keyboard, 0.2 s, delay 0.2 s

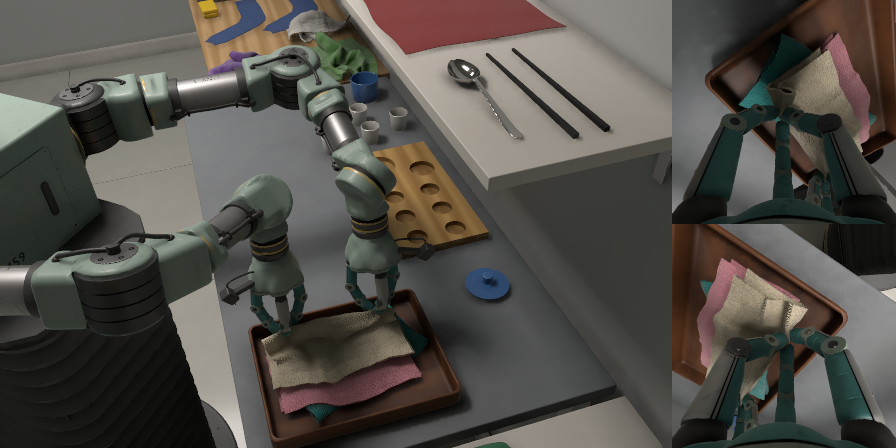R -137 827 707, 5 98 -21, -25 21 95, 7, tips 0 -5 144, 12 8 148, -10 10 147. L 22 826 747, 5 98 -20, 24 -21 -95, 8, tips 0 6 145, 11 -10 148, -12 -9 148. Base. Camera 899, -4 65 76, 100 6 0

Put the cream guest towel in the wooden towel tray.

R> w1 x7 L> f1 x8
